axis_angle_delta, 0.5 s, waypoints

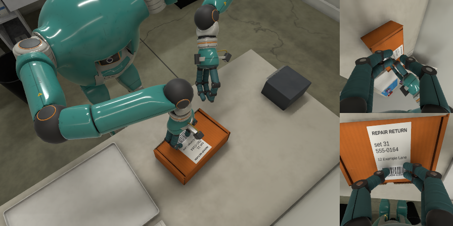R 567 -20 86, 5 0 -100, 8 -100 0, 28, tips 0 -23 146, 12 22 146, -12 23 147. L 539 116 157, 58 -44 -68, 72 -11 68, 14, tips 0 16 146, 12 -15 147, -12 -15 146. Base. Camera 814 -232 794, -42 29 -86, 64 77 -5

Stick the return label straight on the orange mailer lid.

right position: 2.4 -4.5 6.8; rotation: 0.97 0.23 0.00 9.3; gripper: 6.0; thumb: 0.0 -1.7 0.0; index: 0.0 1.6 0.0; middle: 0.0 1.6 -0.1
left position: 0.0 0.0 0.0; gripper: 5.9; thumb: 0.0 2.3 -0.1; index: 0.0 -2.3 0.0; middle: 0.0 -2.3 0.0
base: 0.0 0.0 0.0
